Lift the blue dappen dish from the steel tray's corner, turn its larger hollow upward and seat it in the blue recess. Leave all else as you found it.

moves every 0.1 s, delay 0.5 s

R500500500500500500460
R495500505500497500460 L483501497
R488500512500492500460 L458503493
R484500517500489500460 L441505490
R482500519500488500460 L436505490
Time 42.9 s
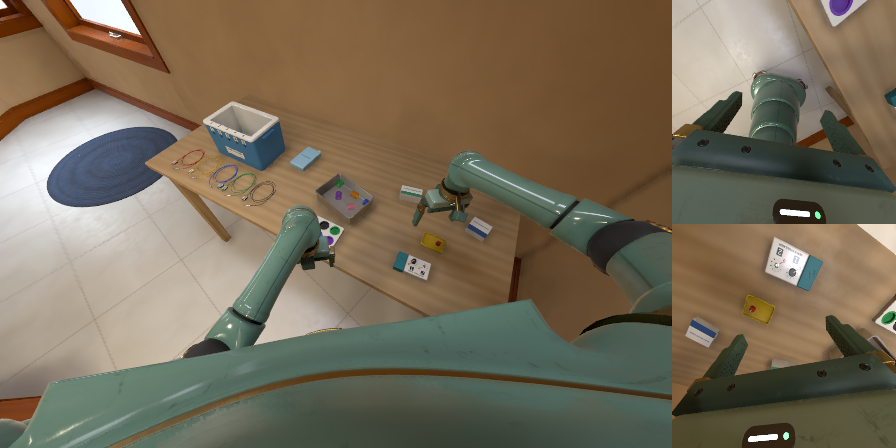C557 R578643347500600499401500486110e612571286 L482650315500600501599500515110e448606251

R482501519501488500465 L437505490e457500483
R484501519501488500500 L438505490
R484502518500489500500 L438505490
R484502518500489500500 L438505490
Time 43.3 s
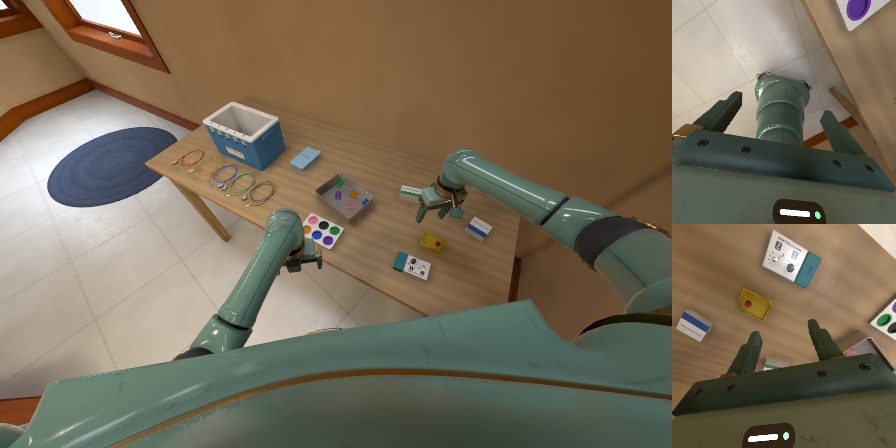C557 R574643352500600499403500476035e607573290 L467651313500600501599500515110e439608246

R483502519501488500500 L437505490
R483502519501488500500 L438505490
R484503518501489500500 L438505490
R484504519501489500500 L438504490
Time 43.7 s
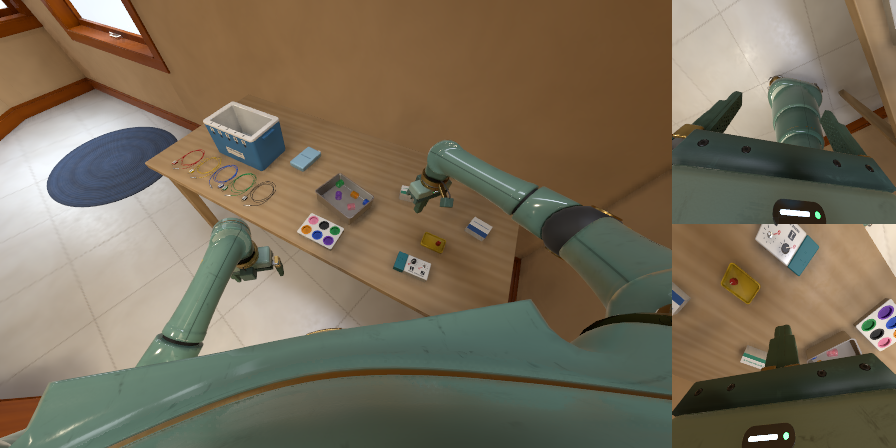C557 R567644360500600499409499459000e597575297 L439654309500600501599500515110e420607239

R484504519501488500500 L438504490
R483504519501488500500 L437504490e478487493
R488502513501492499500 L454503492
R495500505 L481501496
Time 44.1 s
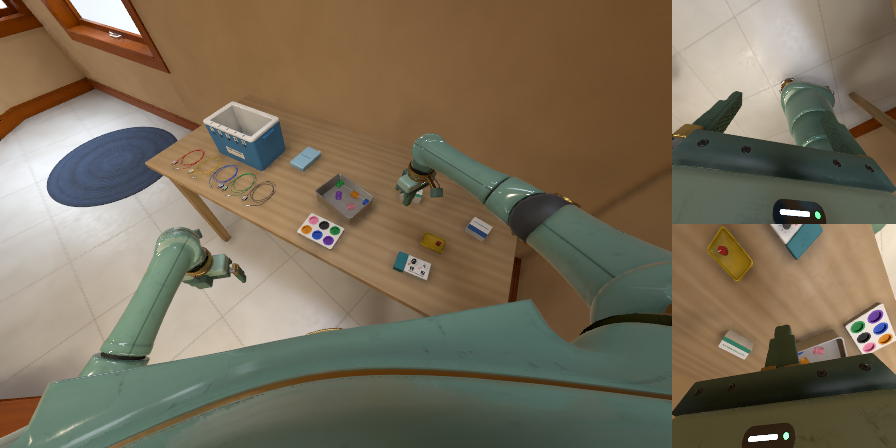C557 R560646369500600499418499443000e586574304 L412656305500600501599500515110e405602232

R500500501
L502499500
hold
hold
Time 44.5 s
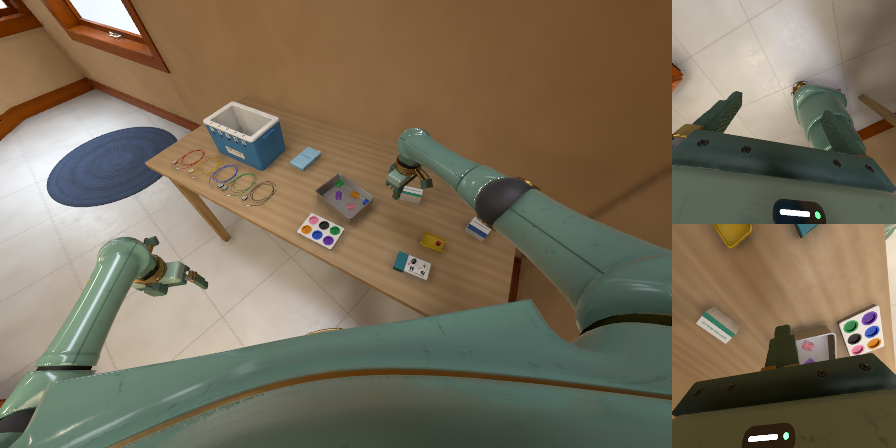C557 R554647376500600499428500431000e573571310 L387658302500600501599499515110e395596229

R500499500
hold
Re504504500 L501499499e499504500
Re506507500 Le498506499
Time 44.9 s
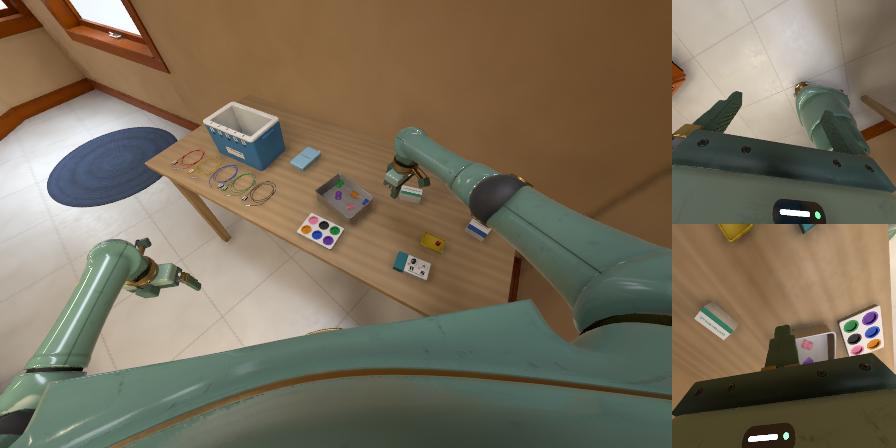C557 R553647377500600500428500431000e572571310 L386658302500600501599500515110e395596229

Re506507500 Le497507500
Re506507500 Le497506500
Re506508500 L500499500e496507500
R500499499e507509500 Le496508500
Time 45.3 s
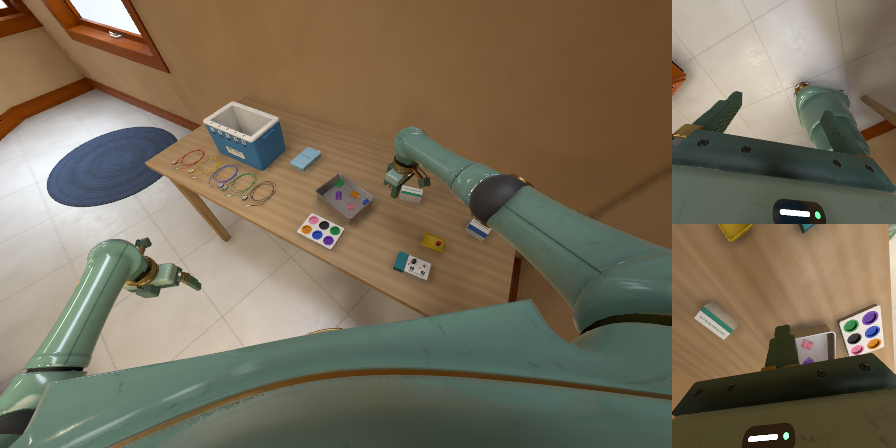C557 R553647377500600500428500431000e572571310 L386657302500600501599500515110e395596229

Re507510501 Le496509500
R500499500e507510501 Le495510500
Re507511501 Le494510501
Re507512501 L500499500e494511501
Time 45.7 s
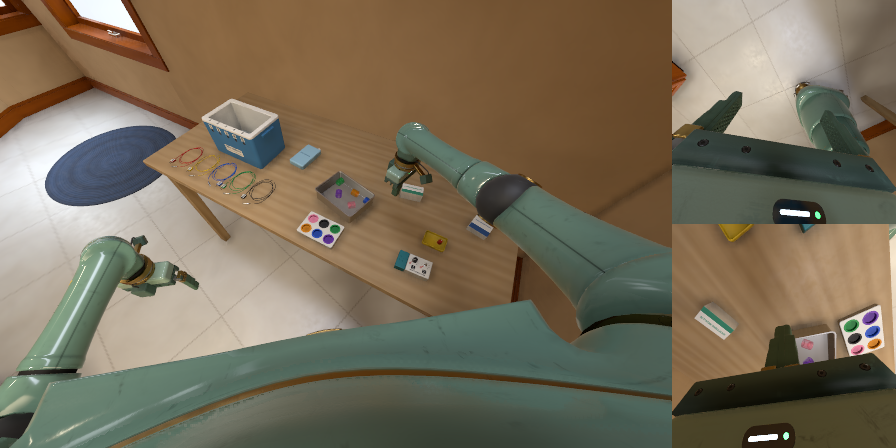C557 R553643376500600500428500431000e575571309 L386653301500600501599500515110e393595228

Re507512502 L500499500e494511501
Re508513502 Le492511501
Re508513502 Le491512502
Re507514503 Le491512502
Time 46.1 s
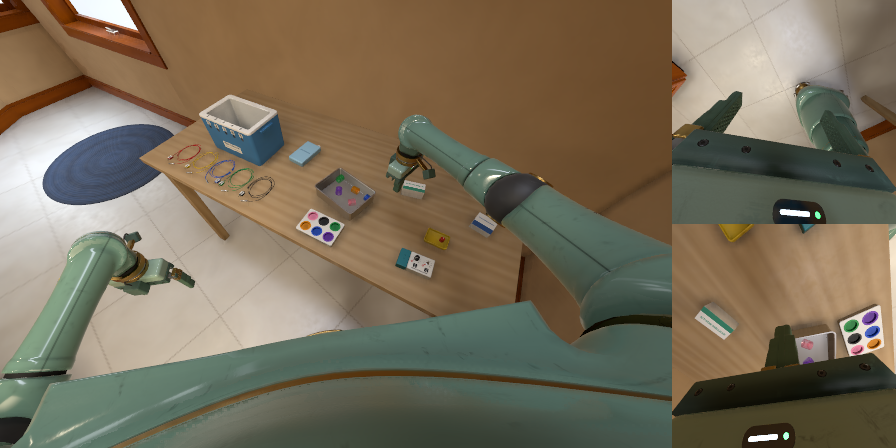C557 R553637376500600500428500431000e579570309 L386647301500600501599500515110e391593227

Re507514503 Le490511502
Re507514503 Le489510502
R500499499e507514504 Le488509503
R500499499e506514504 Le488508503
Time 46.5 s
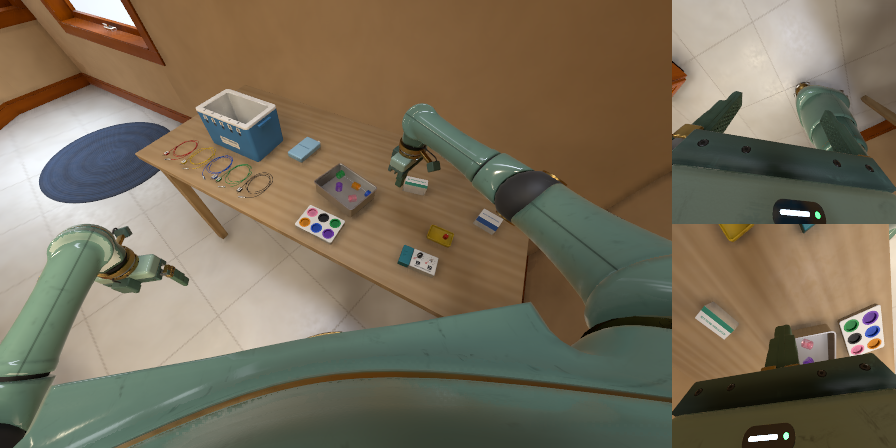C557 R553629375500600500428501431000e582568309 L386639300500600501599500515110e388591227

Re506513504 Le488507503
Re506512505 Le487506503
Re505513505 Le487505504
Re505512505 Le487505504
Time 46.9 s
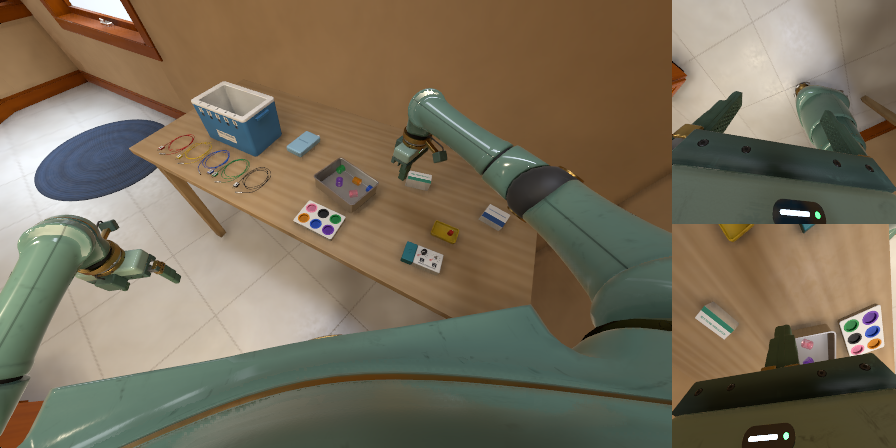C557 R554620373500600500428501431000e586565308 L386630298499600501599500515110e384586226

Re505512505 Le487504504
Re505512505 L499500500e487503504
Re505511506 Le487502504
Re505511506 Le488502504
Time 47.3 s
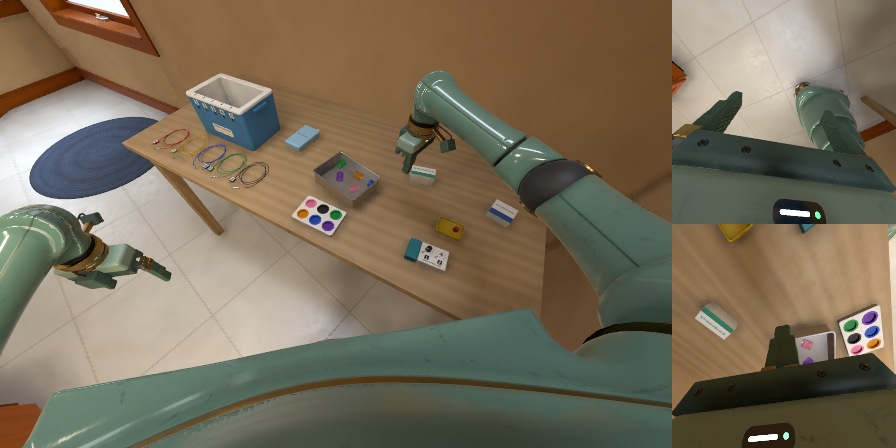C557 R554611371500600500428501431000e589562308 L387621296500600501599500515110e379580225

Re505510506 Le489502504
Re505510506 Le489501504
Re505510506 Le489501504
Re505509506 Le490501504
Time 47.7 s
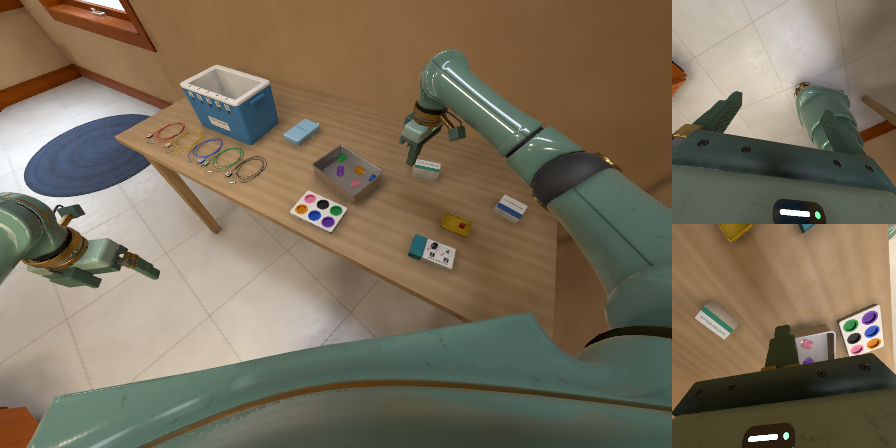C557 R554601369500600500428501431000e592558308 L387612294500600501599500515110e373573224

Re505509506 Le491500504
R500500499e505508506 Le492500504
Re505508506 Le493500503
Re504508506 Le493500503
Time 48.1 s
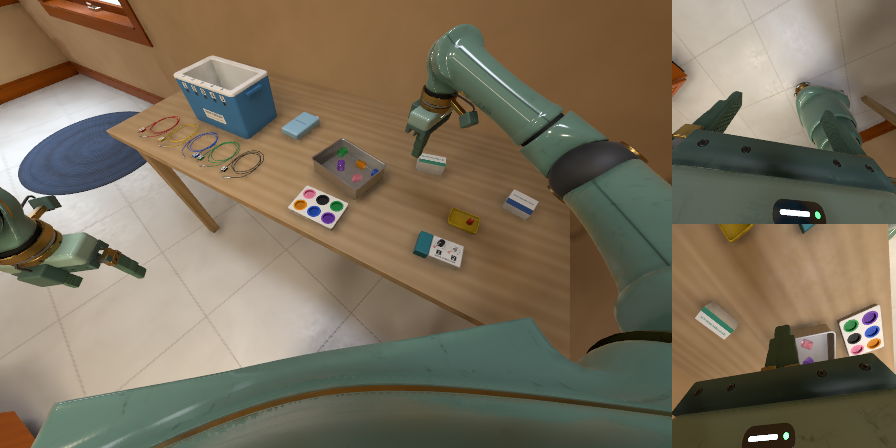C557 R555592366500600500428500431000e595553308 L387602291500600501599500515110e369564222

Re504507506 Le494501503
Re504507506 Le495502504
Re504507506 L500500500499500500500e496504504
Re504506506 Le496506504
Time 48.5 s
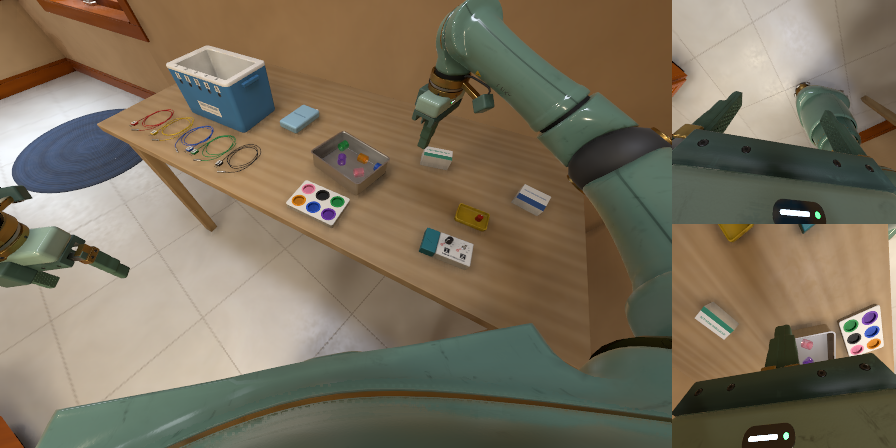C557 R555582363500600501428501431000e597547307 L388593288500600501599500514110e365554220

R500500499e503505505 Le497507503
Re503505505 Le498508503
Re502504504 Le498508503
Re502504504 Le499508503
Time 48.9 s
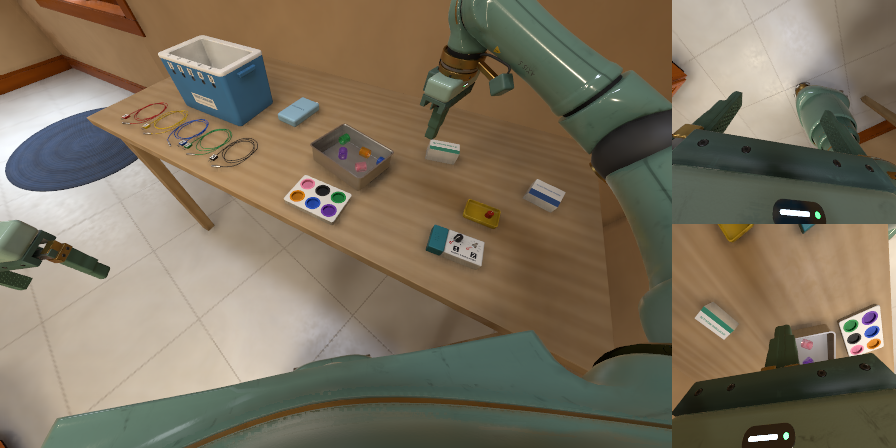C557 R556573359500600500428501431000e600541306 L389584284500600501599500514110e364546218

Re501503503 Le499507502
Re501503503 L500501500e499506502
R500500500500499500500e501502502 Le499505502
Re501503502 Le499506502
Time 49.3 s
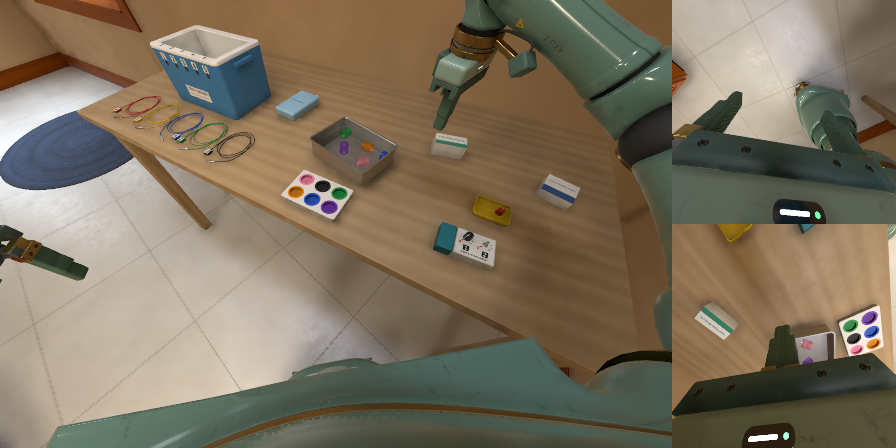C557 R556566356500600500428500431000e601535305 L389577281500600501599500514110e363542216

hold
R501501499e501502501 Le499504501
Re501502501
hold
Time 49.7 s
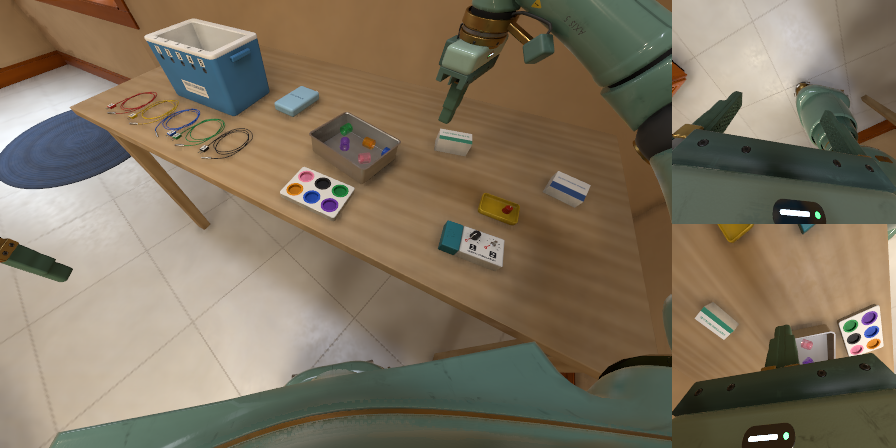C557 R556561353500600500428500430000e602532304 L389572279500600501599500515110e363540215

hold
hold
hold
hold
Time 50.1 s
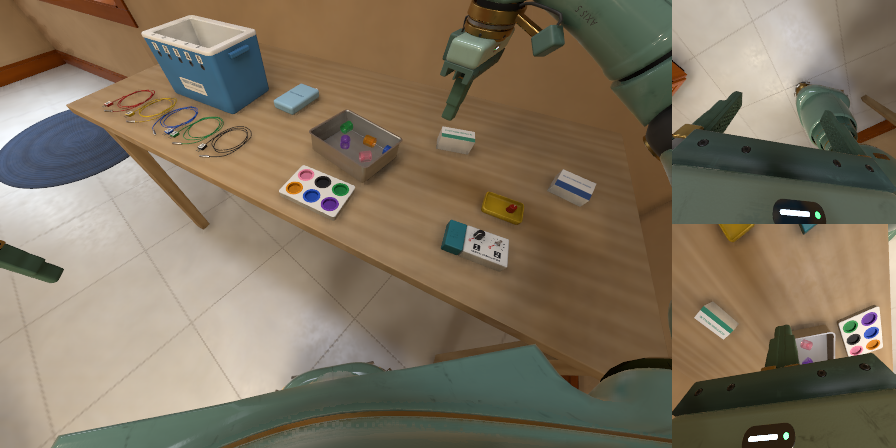C557 R557559352500600500428500430000e603530303 L389569277500600501599500514110e363540215

R487509514e486500509
R475518528e471500517
R470521534
R471520534
R471520533
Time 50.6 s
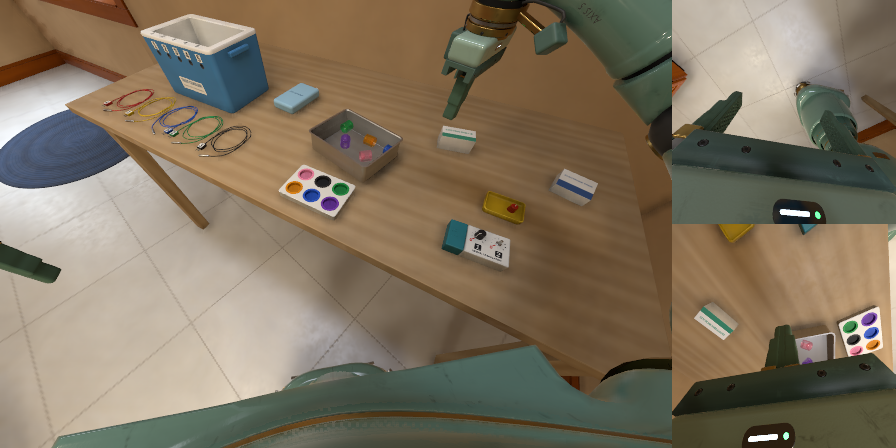C557 R557559352500600500428500430000e603530303 L389569277500600501599500514110e363540215

R471521533501500501500 L500500499
R471520532
R473519531501501500500
R482513520
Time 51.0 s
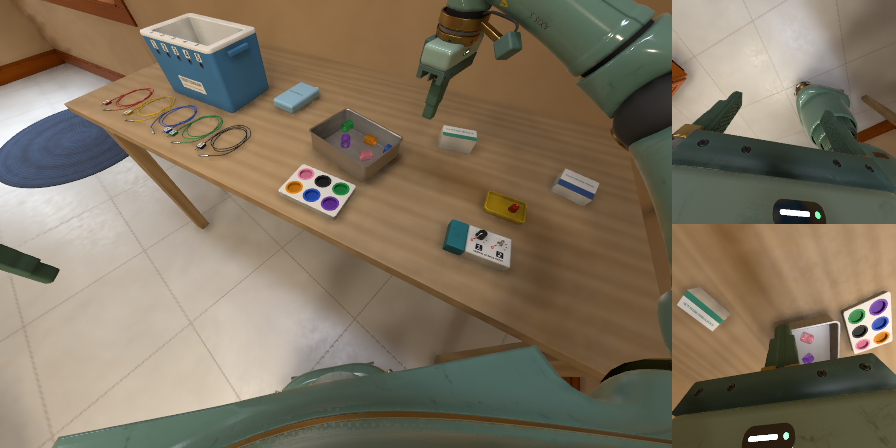C557 R547566364500600499428500430000e588532311 L390569277500600500599500514110e363539214

R493505507
hold
hold
hold
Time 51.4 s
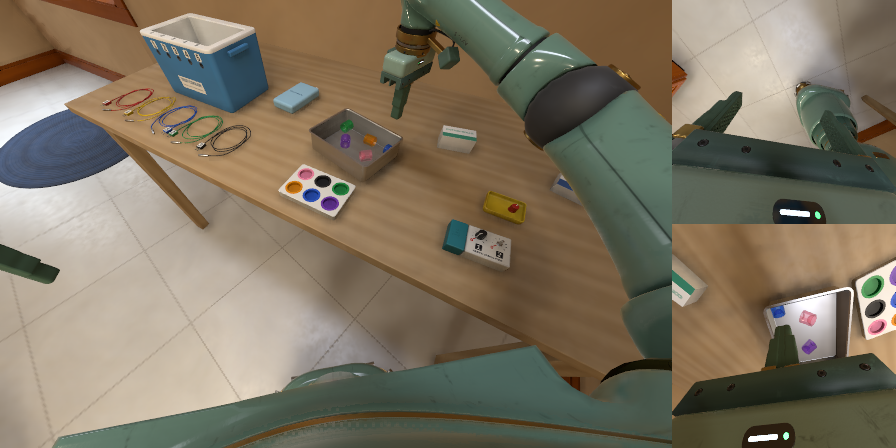C557 R535575378499600498428498431000e563533316 L389569277500600500599500514110e363540214

hold
Re502494500
R500500499e503490501
Re503488501
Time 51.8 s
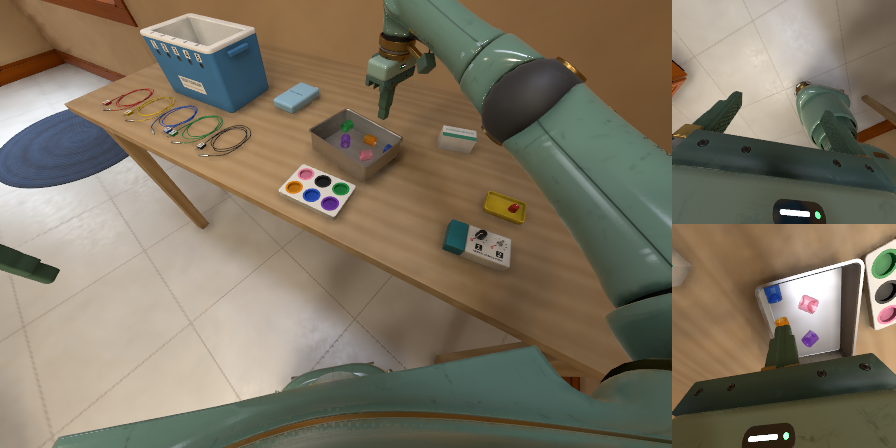C557 R532577382500600499428499431000e559533316 L389569277500600500599500514110e363540214

Re502489501
Re502488500
Re501488500
Re500489500
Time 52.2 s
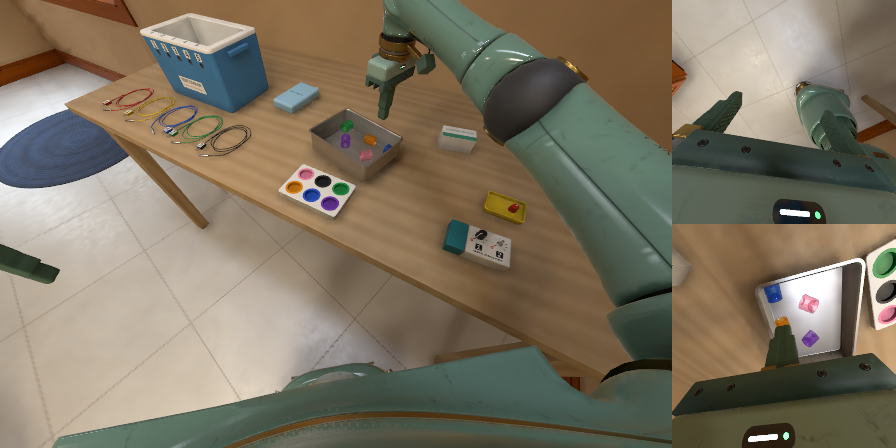C557 R532577382500600500428500431000e560531316 L389569277500600500599500514110e363540214

Re498488500
hold
hold
hold
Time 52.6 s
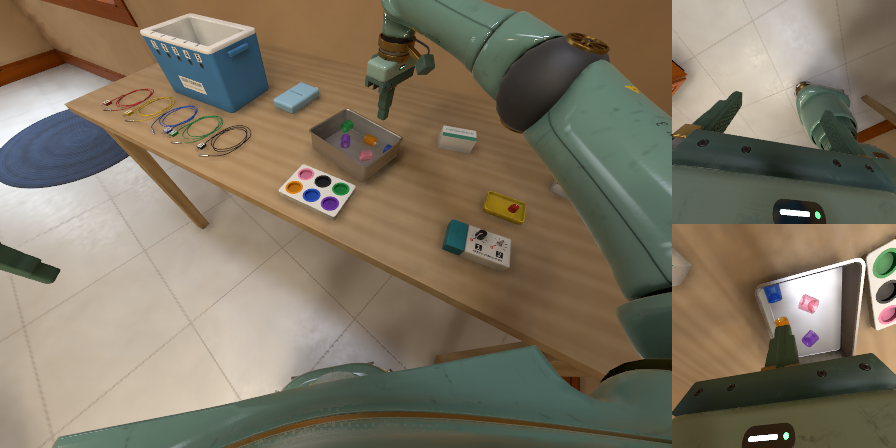C557 R532577382500600500428500431000e561526316 L389569277500600500599500514110e363540214

R511512494500499500500
R520526488
R520531489
R513530493
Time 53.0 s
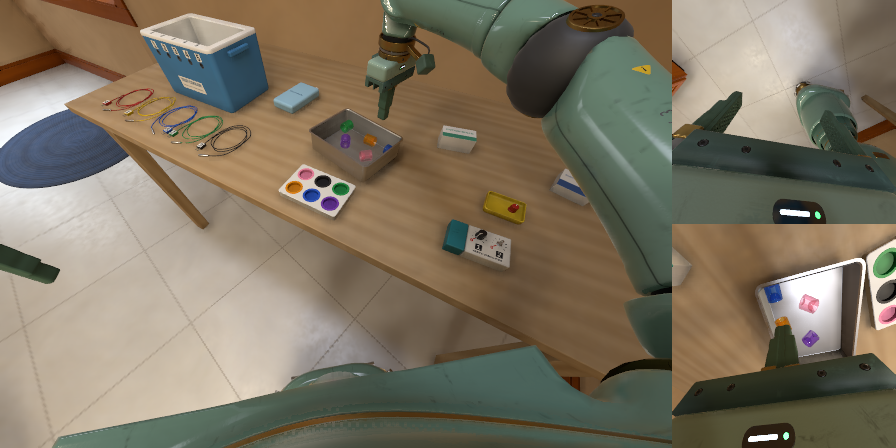C557 R532577382500600500428500431000e561523315 L389569277500600500599500514110e363540214

R506525496
R503519498
R502509500
R501502500
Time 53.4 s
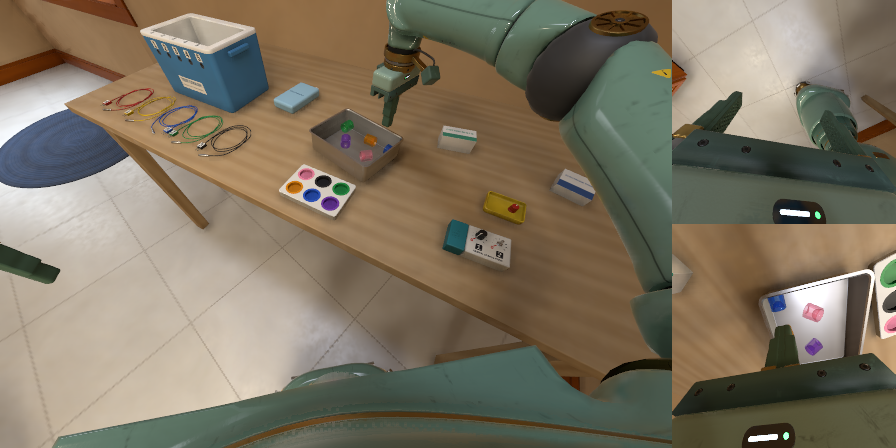C557 R537585379500600500428500430000e572526315 L389569277500600501599500514110e363540214

hold
hold
hold
hold
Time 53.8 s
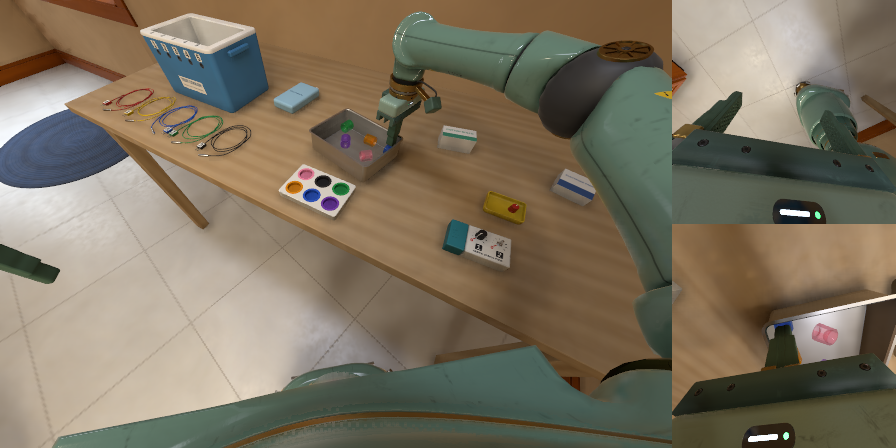C557 R540595377500600499428500430000e574530315 L389569277500600500599500514110e363540214

hold
R500499499
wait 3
R500501500
R500503500
R500505499
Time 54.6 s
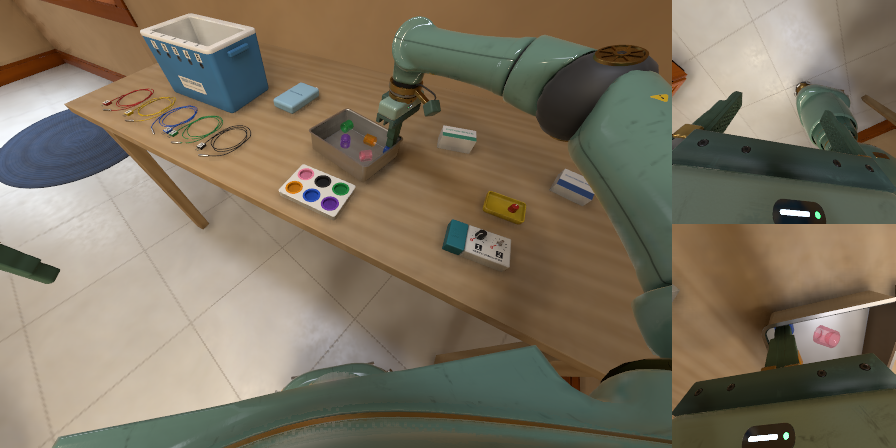C557 R540595377500600500428500430000e575530315 L389569277500600500599500514110e363540214

R500505499
R500499499
hold
hold
hold
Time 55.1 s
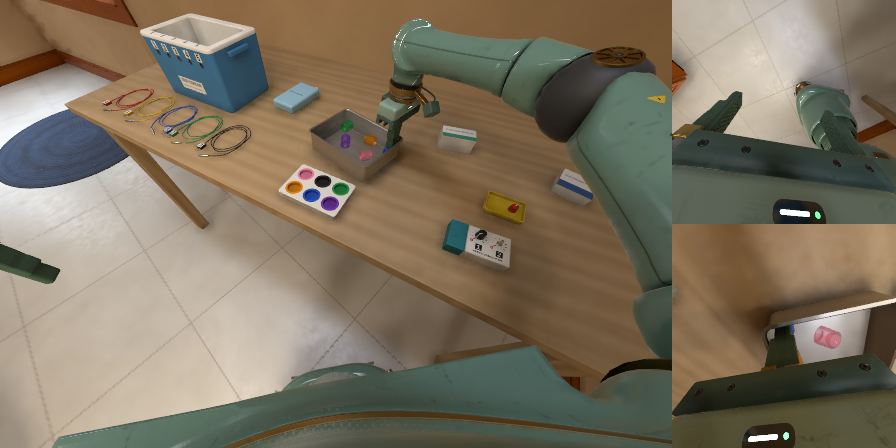C557 R540596377500600500428500430000e574531315 L389569277500600500599500514110e363540214

hold
hold
R498501500501498500500
R496502499501496500500
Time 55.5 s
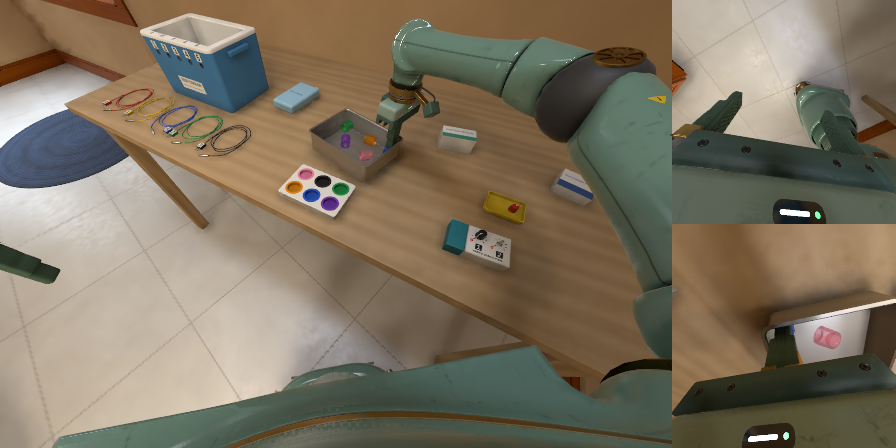C557 R540596377500600500428500430000e574531315 L389569277500600500599500514110e363540214

R494502499500492500500
R492502499500488500500
R492502499500484500500
R492502498500480500500
R493502498500478500500
R494502499500477500500
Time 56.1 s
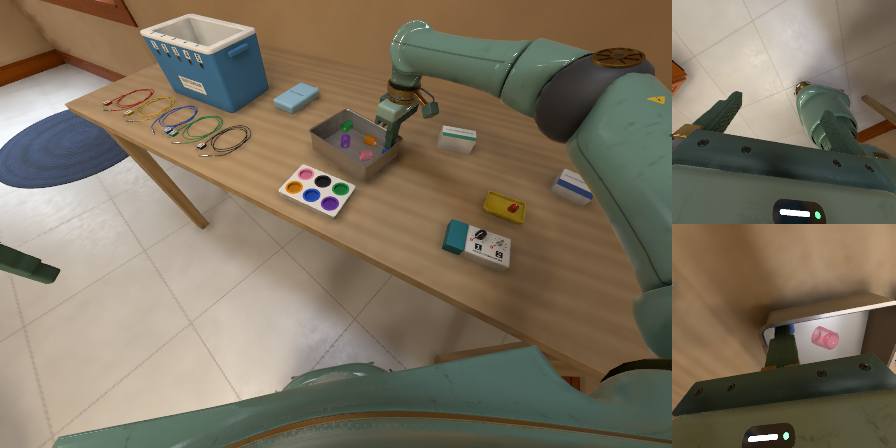C557 R538596377500600500433500426000e574531315 L389569277500600501599500514110e363540215

R495502499500476500500
R496502498500475500500
R498502498500474500500
R499502499500473500500
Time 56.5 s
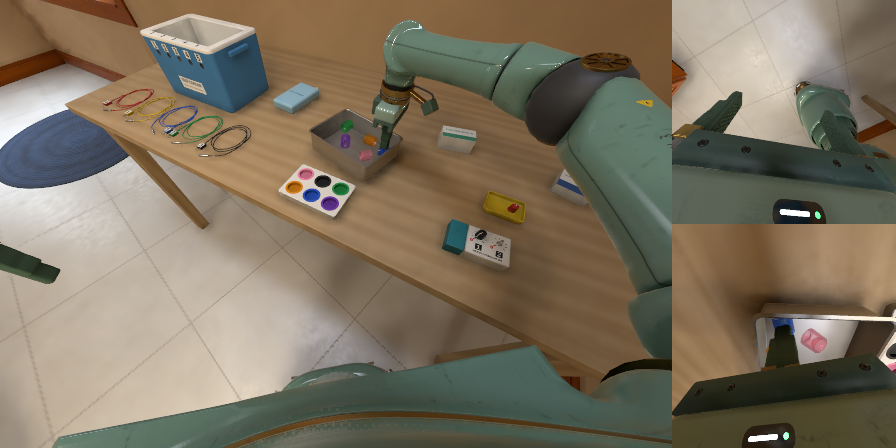C557 R535596377500600500456500410000e572532315 L389569277500600501599500514110e363540215

R500502499500473500500e500501500
R500502499500474500500
R500497499500484500500
R500493499500494500500
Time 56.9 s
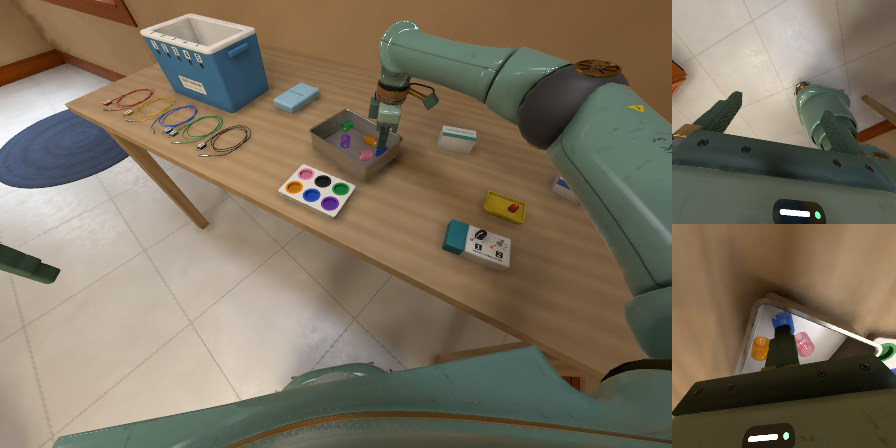C557 R533596377500600500487500401000e571534315 L389569277500600501599500514110e363540215

R501493500
hold
hold
hold
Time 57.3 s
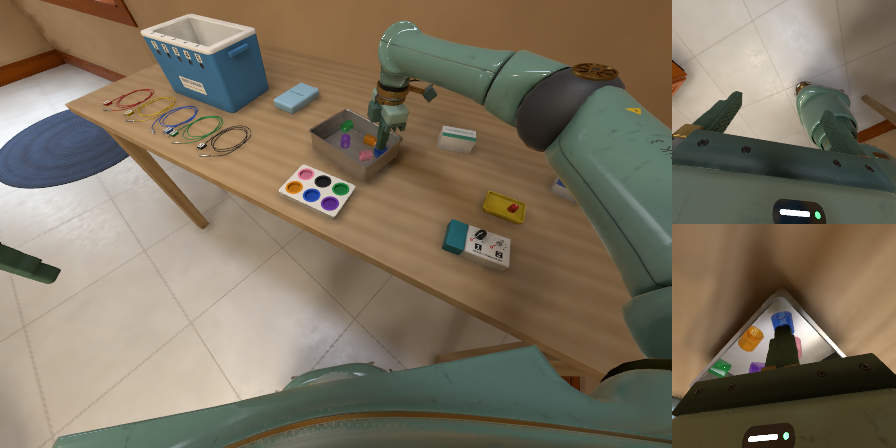C557 R533596376500600500526500403000e571534315 L389569277500600500599500514110e363540214

R499499499503501489538
R499498500506501479500
R498497501508501475500
R498498500508501474500
R499497500507501475500
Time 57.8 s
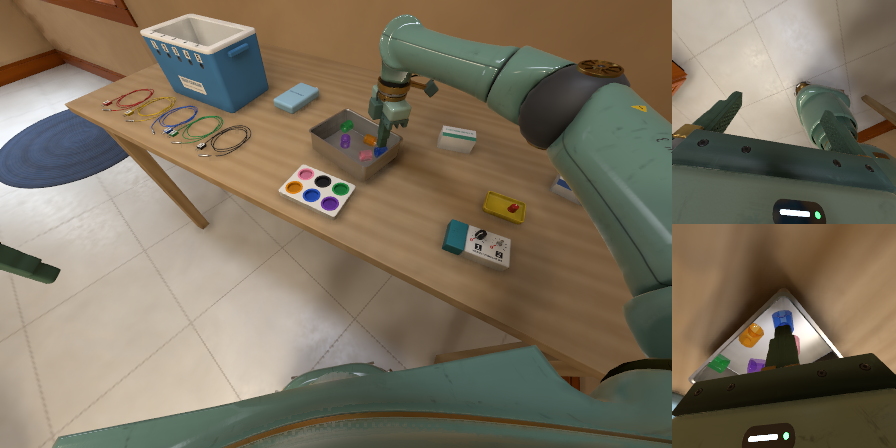C557 R533594376500600500527500404000e571534315 L389569277500600500599500514110e363540214

R499496500507502476500
R498497500505501485500
hold
R502499499500500499500
